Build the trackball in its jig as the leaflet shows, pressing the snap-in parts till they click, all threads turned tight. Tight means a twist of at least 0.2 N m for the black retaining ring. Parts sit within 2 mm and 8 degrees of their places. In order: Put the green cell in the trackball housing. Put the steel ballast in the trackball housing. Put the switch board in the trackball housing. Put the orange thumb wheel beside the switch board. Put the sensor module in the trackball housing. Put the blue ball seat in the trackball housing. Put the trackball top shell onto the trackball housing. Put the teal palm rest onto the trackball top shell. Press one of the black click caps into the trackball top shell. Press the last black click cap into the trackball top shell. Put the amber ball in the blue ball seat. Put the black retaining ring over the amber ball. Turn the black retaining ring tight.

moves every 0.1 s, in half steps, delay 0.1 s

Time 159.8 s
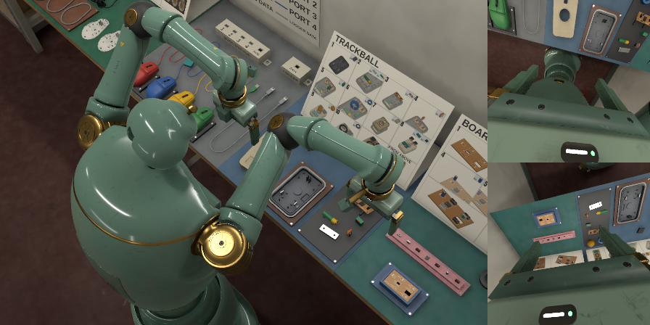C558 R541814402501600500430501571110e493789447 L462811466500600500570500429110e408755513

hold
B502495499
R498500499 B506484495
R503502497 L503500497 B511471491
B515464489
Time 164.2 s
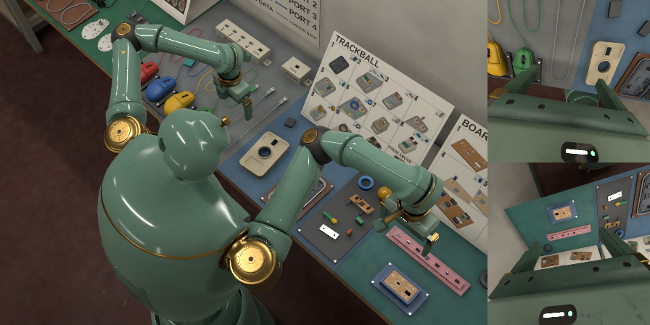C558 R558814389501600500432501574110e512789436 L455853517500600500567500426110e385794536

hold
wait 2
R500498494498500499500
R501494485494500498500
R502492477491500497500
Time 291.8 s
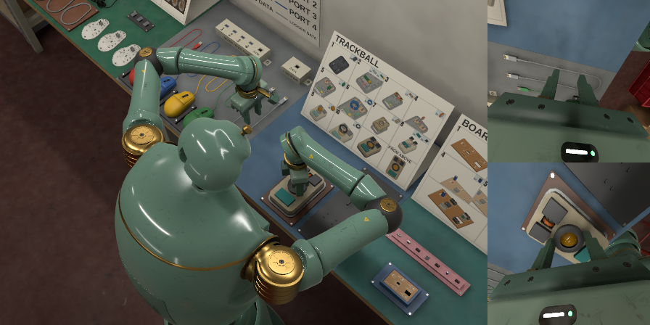C558 R499876460500600499509499400056e549824407 L467863513500600500429500430036e397813530

hold
hold
R499500497500498500500
R498500499500462500500
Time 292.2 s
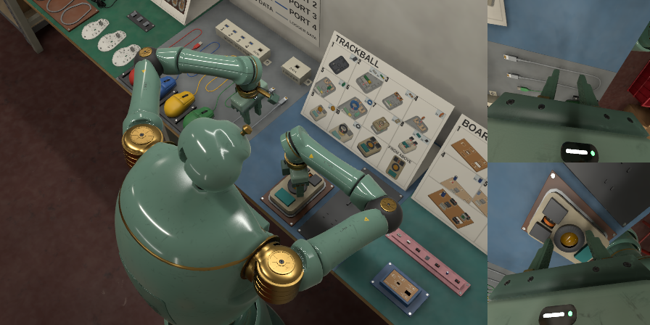C558 R500876460500600499509499400063e549824407 L467863513500600500429500430036e397813530

R498500499500414500500e503480503
R499500502500390500500
R498502499500384500500
R498502499500384500500
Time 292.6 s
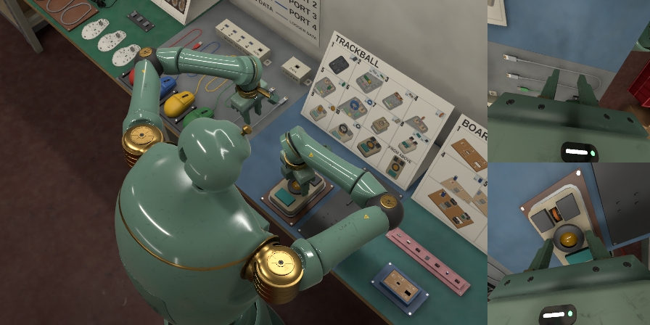C558 R499876460500600499558499418063e549820407 L467863513500600500429500430036e397813530

R498500499500386500500
R500500500500422500500
R500500500500470500483
hold
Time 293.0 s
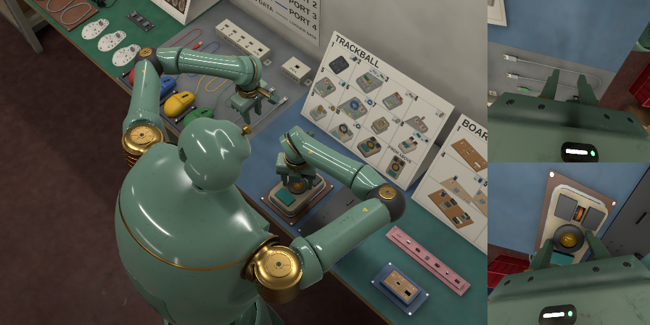C558 R499877460500600499598500480063e549813409 L467863513500600500429500430036e397813530

hold
R500498500502500501500
R500498500502504501500
R500498500500540500500
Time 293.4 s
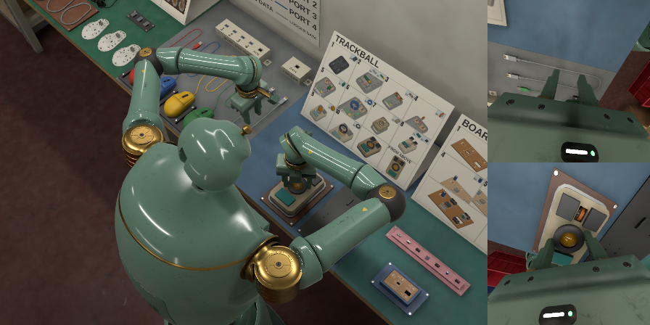C558 R499877460500600499598500483057e549813409 L467863513500600500429500430036e397813530

R501500498500584500500
R501500498500610500500
R501498498500616500500
R501498498500618500500e497544492
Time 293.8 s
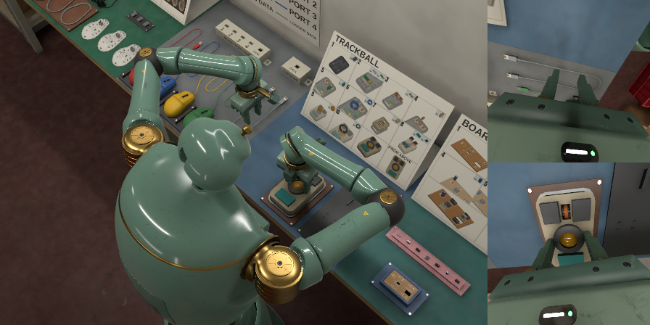C558 R499877460500600499569499428057e549817408 L467863513500600500429500430036e397813530

R501498498500614500500
R501500498500576500500
R500500500500532500500
hold
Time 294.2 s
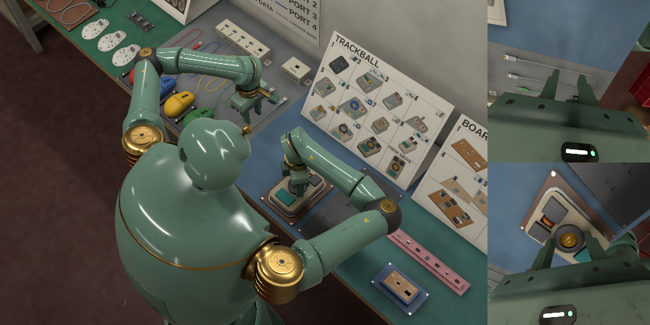C558 R499877459500600499509499400057e549825406 L467862513500600500429500430036e397813530

hold
R500498500500498500510
R500498500500498500505
hold
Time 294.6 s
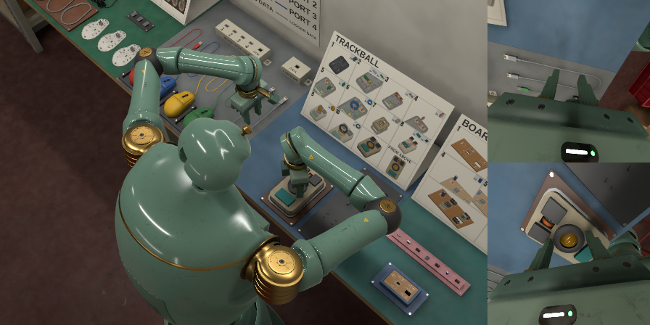C558 R499877459500600498509499400067e548825407 L467863513500600500429500430036e397813530

hold
R500500500502498501500
R500500500503462499500
R500500500501414498500
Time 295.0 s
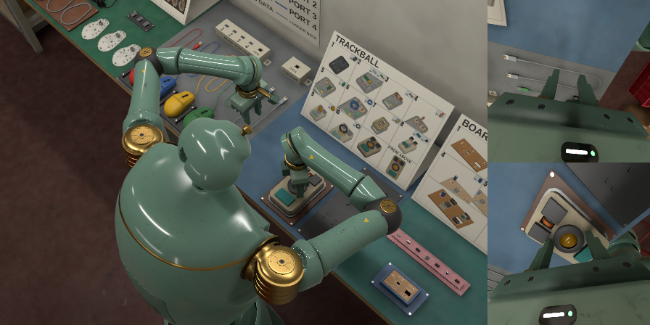C558 R499877460499600499513500401062e549825406 L467863513500600500429500430036e397813530

R498498499500388500500
R498498499500386500500
R498498499500384500500
R497498501500386500500
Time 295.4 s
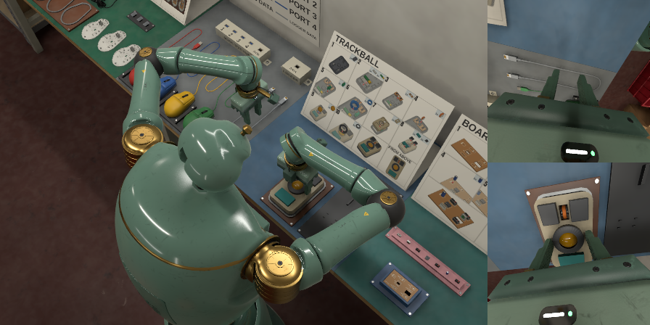C558 R499877460500600500581500441062e549818408 L467863513500600500429500430036e397813530

R498498499500424500500
R498498499500470500484
hold
R500500500
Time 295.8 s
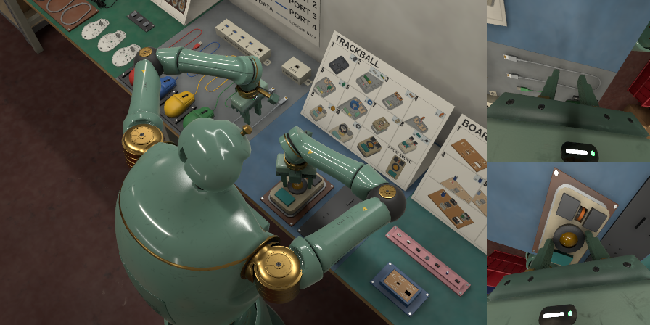C558 R499877460500600499599500483056e549813409 L467863513500600500429500430036e397813530

hold
R501500498500504500500
R501500498500540500500
R501500498500586500500
R501500498500610500500e498542493
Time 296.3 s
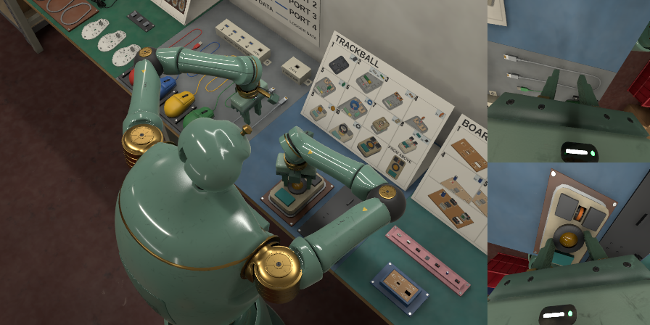C558 R499877460500600499596500471056e549814409 L467863513500600500429500430036e397813530

R501500498500614500500
R501500498500616500500
R501500498502614501500
R501500498500578500500
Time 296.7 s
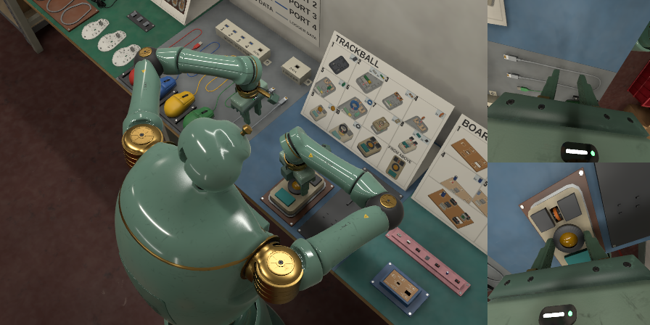C558 R499877460500600499542499409056e549822407 L467863513500600500429500430036e397813530

R500500500500530500500
R500500500500506500500
hold
R500498500502500501510
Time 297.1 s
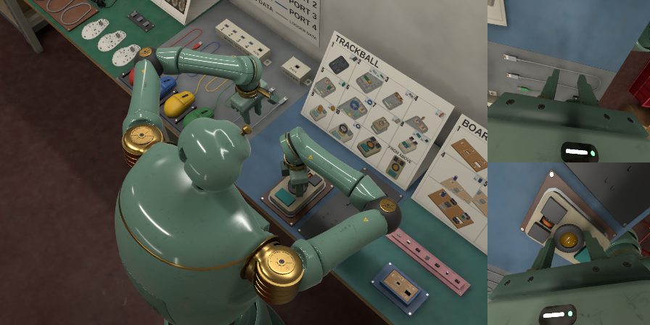C558 R499877459500600499509499400056e548825407 L467863513500600500429500430036e397813530

R500498500500500500507
R500500500500500500500
hold
R500500500502496501500
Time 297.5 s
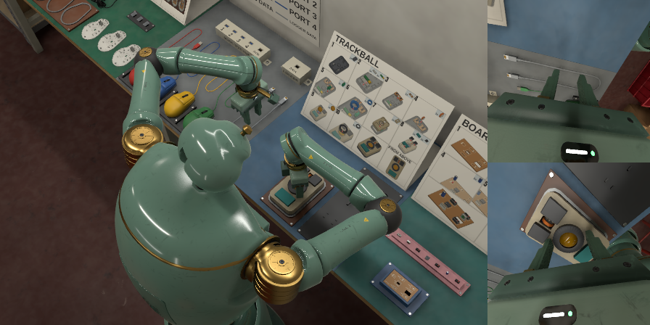C558 R499877459500600499508499400063e548825407 L467862513500600500429500430036e397813530

R500500500500460500500
R500498500500414500500
R497498501500390500500
R498498499500386500500
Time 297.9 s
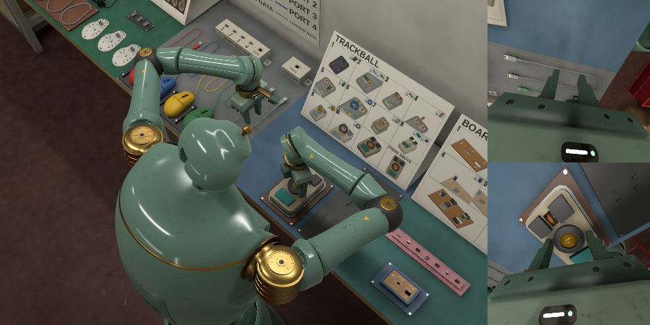C558 R499877460500600499539499408063e549822407 L467863513500600500429500430036e397813530

R498498499500384500500
R498498499500386500500
R498498499500422500500
R500498500500468500483
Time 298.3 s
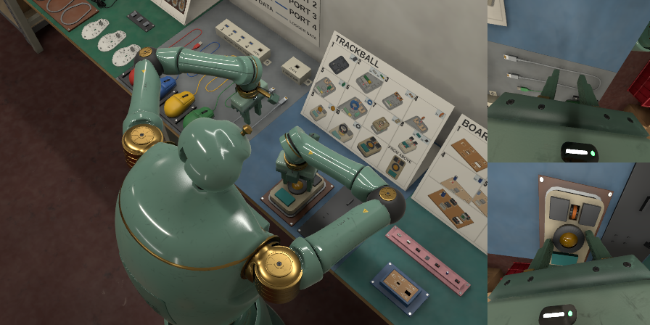C558 R499877460500600499595500469063e549814409 L467863513500600500429500430036e397813530

hold
hold
hold
R500500500502502501500
R500500500502526501500
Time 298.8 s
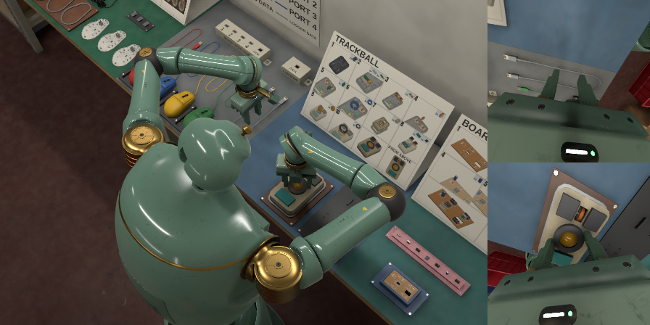C558 R499877460500600499598500483057e549812409 L467863513500600500429500430036e397813530

R500500500500558500500e500524496
R500500500500576500500
R501500498500578500500
R501500498500578500500
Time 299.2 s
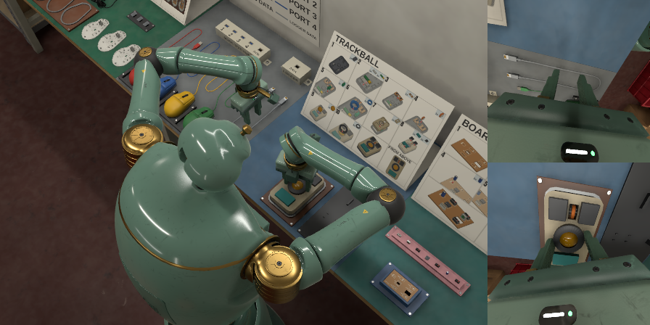C558 R499877460500600499586500449057e549816408 L467862513500600500429500430036e397813530

R501500498500578500500
R501500498500554500500
hold
hold
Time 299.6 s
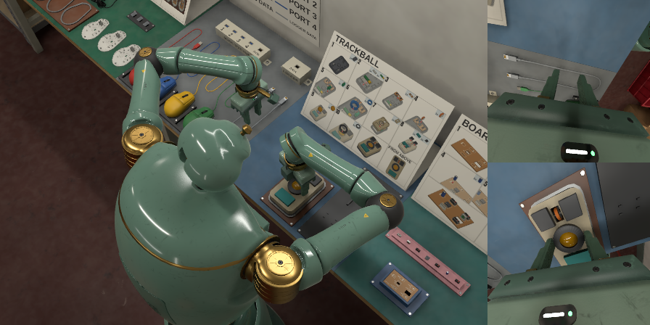C558 R499877460500600499552499415058e549821407 L467863513500600500429500430036e397813530

R500498500500506500510
R502498501500506500505
hold
R498498499
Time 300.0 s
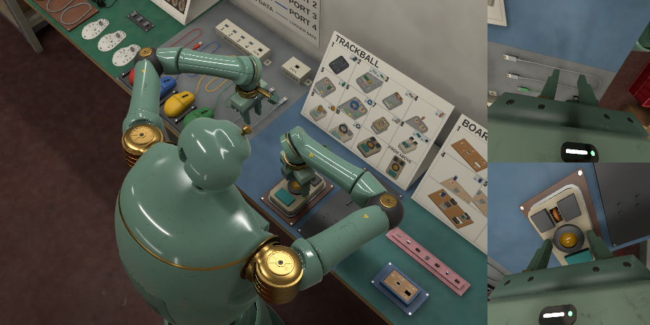C558 R499877460500600499550499413067e549821407 L467863513500600500429500430036e397813530

R498492499
R499482497
R499472497500500500540
R500458500500500500540
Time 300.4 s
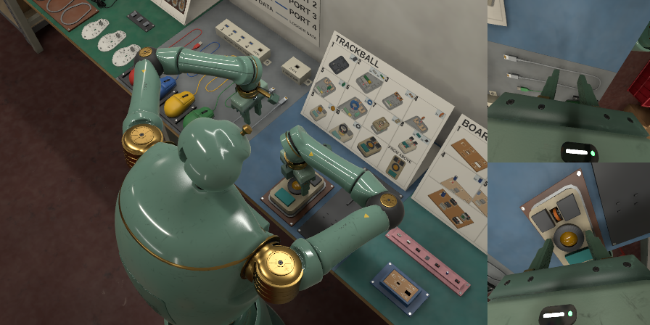C558 R499875460500600499549499413062e549820407 L467863513500600500429500430036e397813530

R500446500500500500533
R498444499
R499446497
R498458499
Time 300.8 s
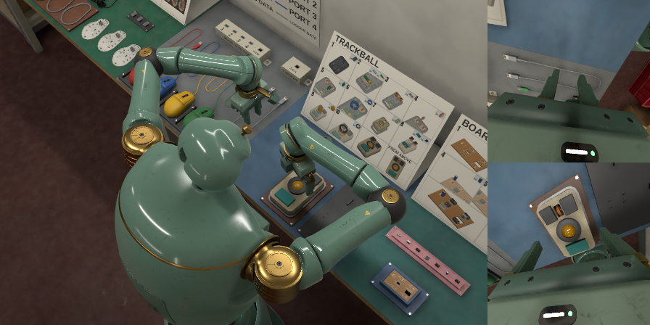C558 R499865460500600499549500413110e550813408 L467863513500600500429500430036e397813530

R500472500
R500486500
hold
hold
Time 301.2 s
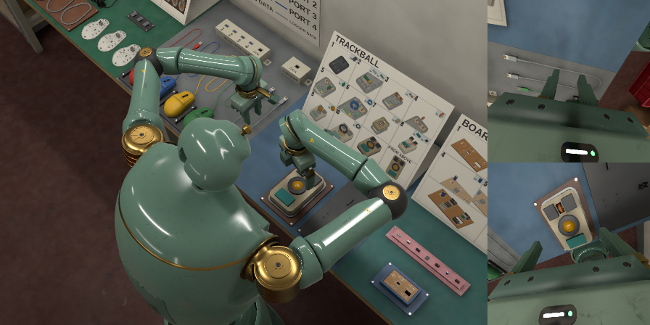C558 R499858460500600499549500413110e550809408 L467863513500600500429500430036e397813530

hold
hold
hold
hold
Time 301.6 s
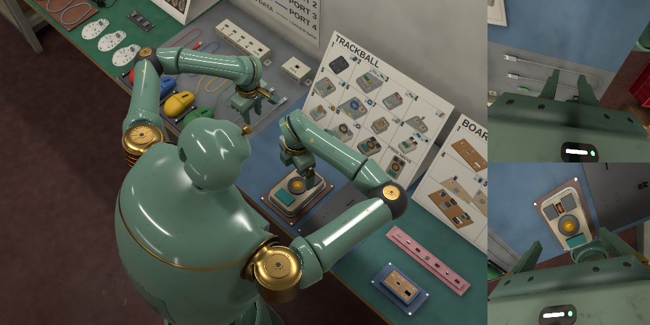C558 R499858460500600499549500413110e550809408 L467863513500600500429500430036e397813530

R499500497
hold
hold
hold
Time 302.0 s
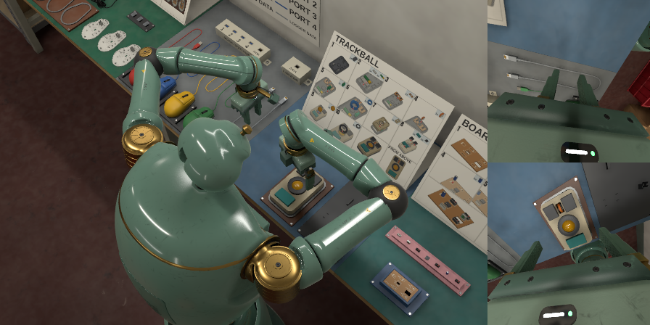C558 R499858460500600499549499413110e550809408 L467863513500600500429500430036e397813530

done
